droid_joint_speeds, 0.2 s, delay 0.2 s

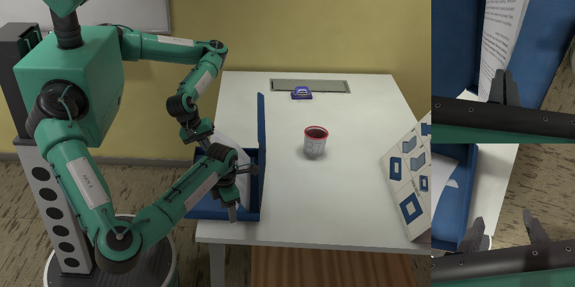R joints 56 49 -67 113 64 -92 33, 537 -234 122, 9 0 -100, 43 -90 4, 60. L joints 75 22 -96 126 47 -96 14, 457 18 156, 44 1 -90, -90 -1 -44, 2. Torso joints 623. Base. Camera 591 -1124 1030, -8 80 -59, 100 8 -2

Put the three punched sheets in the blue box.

[0.00, 0.00, 0.00, 0.00, 0.00, 0.00, 0.00, 0.45, -0.20, -0.18, -0.53, 0.03, -0.95, -0.26, 0.36, 1.00, 0.000, 0.000, 0.000, 0.00]
